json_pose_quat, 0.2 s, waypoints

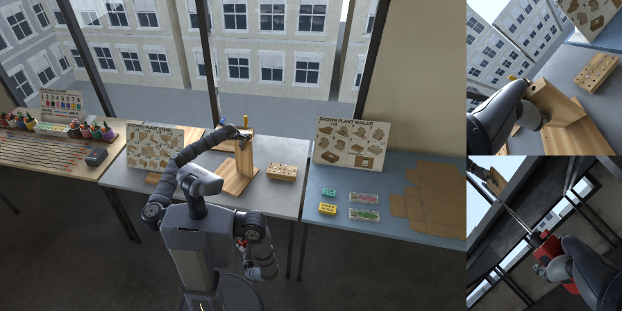R 330 -77 571, 59 80 5, 77 -58 27, 0, tips 23 33 125, 21 46 113, 6 33 95, -8 33 95, -25 45 105. L 646 -98 1038, 1 2 -100, -91 41 0, 12, tips 13 -30 124, 22 -57 125, 4 -57 125, -12 -58 121, -30 -57 109. Base. Camera -697 -347 2225, 72 17 -67, 16 -98 -8
{"right": {"position": [0.330, -0.077, 0.571], "rotation": [0.235, -0.567, -0.391, -0.686], "gripper": 0.000, "thumb": [0.023, 0.033, 0.125], "index": [0.021, 0.046, 0.113], "middle": [0.006, 0.033, 0.095], "ring": [-0.008, 0.033, 0.095], "little": [-0.025, 0.045, 0.105]}, "left": {"position": [0.646, -0.098, 1.038], "rotation": [0.008, -0.542, 0.840, 0.004], "gripper": 0.012, "thumb": [0.013, -0.030, 0.124], "index": [0.022, -0.057, 0.125], "middle": [0.004, -0.057, 0.125], "ring": [-0.012, -0.058, 0.121], "little": [-0.030, -0.057, 0.109]}, "base": [0.000, 0.000, 0.000]}

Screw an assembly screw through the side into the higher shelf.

{"right": {"position": [0.331, -0.079, 0.570], "rotation": [0.236, -0.570, -0.390, -0.684], "thumb": [0.020, 0.054, 0.119], "index": [0.019, 0.033, 0.104], "middle": [0.006, 0.026, 0.078], "ring": [-0.006, 0.025, 0.085], "little": [-0.017, 0.036, 0.098]}, "left": {"position": [0.647, -0.099, 1.010], "rotation": [0.000, -0.543, 0.840, 0.000], "gripper": 0.000, "thumb": [0.019, -0.064, 0.109], "index": [0.020, -0.039, 0.118], "middle": [0.005, -0.049, 0.121], "ring": [-0.012, -0.055, 0.120], "little": [-0.028, -0.056, 0.108]}, "base": [0.000, 0.000, -0.002]}
